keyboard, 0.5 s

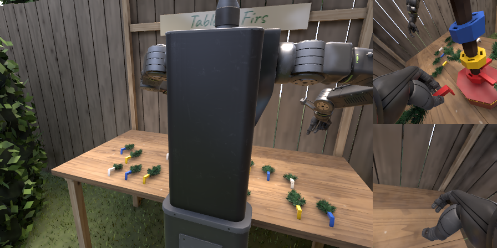R 579 302 892, -20 95 24, 80 2 60, 45, tips 13 10 105, 20 68 105, 5 68 106, -8 34 56, -18 33 50. L 114 348 1097, -5 99 -15, -94 0 35, 7, tips 14 -27 105, 21 -46 106, 5 -47 105, -8 -36 47, -18 -35 42. Base. Camera 541, 0 29 96, 100 0 0

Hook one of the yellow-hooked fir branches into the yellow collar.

R> a40 f26 w12 q20 j1 x1 L> d10 f21 s40 x7
